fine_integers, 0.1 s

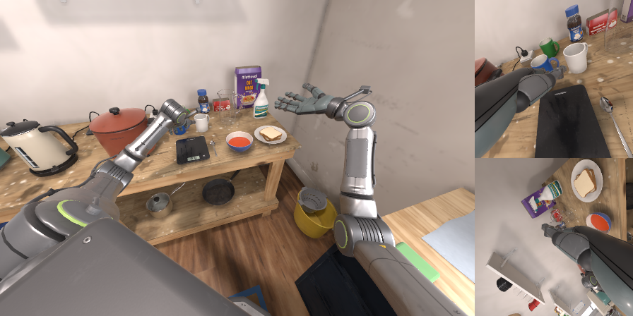R 767 149 404, 14 81 57, 48 45 -75, 41, tips 81 105 103, 39 158 129, 7 169 134, -25 159 128, -55 132 114. L 649 609 82, 17 -9 -98, -50 -87 -1, 27, tips 82 -105 103, 37 -145 136, 7 -155 144, -23 -146 137, -52 -123 119. Camera 131 43 580, 66 35 -67, 47 -89 0
76718,14911,40435,-9692,-1140,-5381,4107,8123,10470,10306,3859,15782,12863,651,16932,13449,-2523,15942,12803,-5496,13200,11443,64890,60925,8247,29828,-8038,2847,2748,8184,-10452,10301,3700,-14510,13589,655,-15451,14410,-2341,-14602,13734,-5207,-12305,11918

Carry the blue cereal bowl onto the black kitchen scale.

76137,16482,40611,-8185,350,-5306,4145,8142,10445,10322,3903,16129,12437,649,16950,13434,-2518,15959,12789,-5575,13458,11148,64337,63608,6786,29898,-6721,3079,2788,8215,-10436,10297,3632,-14559,13580,654,-15472,14399,-2316,-14538,13784,-5211,-12322,11909
